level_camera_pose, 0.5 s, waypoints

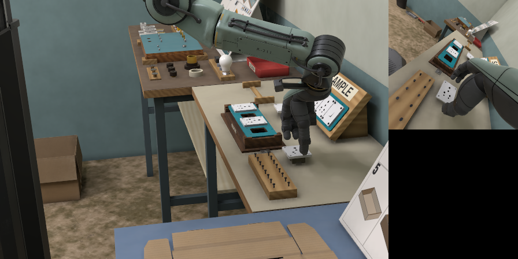R 218 565 1389, 0 100 0, -14 0 99, 75, tips 19 9 148, 31 103 150, 8 103 150, -14 49 80. Base. Camera 619, -2 36 93, 100 4 0
R554641597500600500486500599075t500500500i500500500m500500500r500500500 B500500500

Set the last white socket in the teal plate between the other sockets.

R554646598500600500487500599076
